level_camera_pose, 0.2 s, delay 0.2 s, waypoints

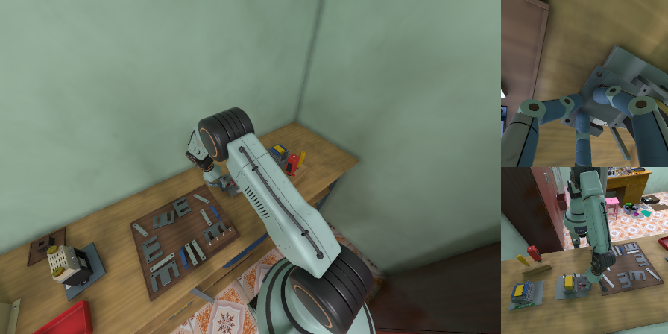R -160 713 540, 24 97 11, 86 -26 44, 20, tips 0 -12 145, 20 8 146, -18 8 147. Base. Camera 768, 0 73 68, 100 0 0
R460678385524597511586474544020t500500500i500500500m500500500 B500500500

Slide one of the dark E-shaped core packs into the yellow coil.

R462679387524596512586473544005t500515491i475489485m526487484
